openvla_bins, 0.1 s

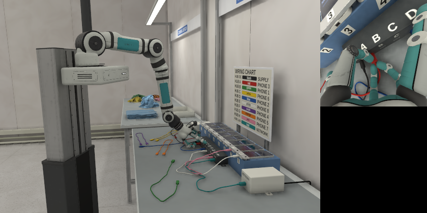R 226 226 1668, 71 67 20, -69 72 1, 14, tips 0 -14 132, 113 -37 129, 8 13 132, -8 13 132, -113 -36 129. Base. Camera 1366, -3 -99 -16

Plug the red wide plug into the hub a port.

125 129 128 128 128 128 0 128 125 128 128 128 128 130 130 128 126 130 128 128 128 128 128 128 128
